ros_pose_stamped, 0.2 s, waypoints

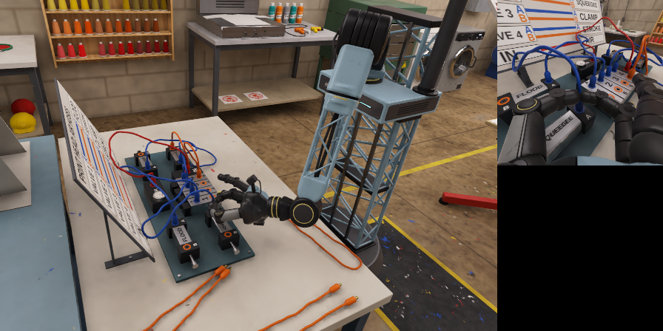R 802 203 87, 66 -71 -23, -73 -68 -1, 0, tips 0 -12 158, 30 99 174, 0 8 160, -30 99 174. Base. Camera 1157 930 746, -46 -71 -54, -87 49 8
pose: {position: {x: 0.8021, y: 0.2034, z: 0.0873}, orientation: {x: 0.718, y: -0.318, z: 0.569, w: 0.242}}
gripper: {position: 0.0000}
thumb: {thumb_x: 0.0000, thumb_y: -0.0118, thumb_z: 0.1579}
index: {index_x: 0.0303, index_y: 0.0991, index_z: 0.1744}
middle: {middle_x: 0.0000, middle_y: 0.0082, middle_z: 0.1603}
ring: {ring_x: -0.0303, ring_y: 0.0990, ring_z: 0.1740}
base: {forward: 0.0000, left: 0.0000, turn_left: 0.000}

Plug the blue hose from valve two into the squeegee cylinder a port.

pose: {position: {x: 0.7811, y: 0.2258, z: 0.1065}, orientation: {x: 0.722, y: -0.316, z: 0.566, w: 0.241}}
gripper: {position: 0.0330}
thumb: {thumb_x: 0.0000, thumb_y: -0.0287, thumb_z: 0.1581}
index: {index_x: 0.0303, index_y: 0.1251, index_z: 0.1568}
middle: {middle_x: 0.0000, middle_y: 0.0266, middle_z: 0.1598}
ring: {ring_x: -0.0303, ring_y: 0.1242, ring_z: 0.1568}
base: {forward: 0.0002, left: 0.0000, turn_left: -0.001}
